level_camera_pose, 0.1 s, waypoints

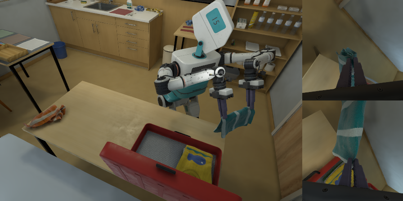R 436 697 622, 26 84 -47, 34 -54 -77, 7. L 627 698 704, 16 85 -50, 34 -52 -78, 8. Base. Camera 968, 2 69 73, 100 -3 0
R609674406526584453534446423007 L657675426516585450534448422008 B500500500

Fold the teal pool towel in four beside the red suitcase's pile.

R609674406526584453534446423005 L657674426516585450534448422007 B500500426
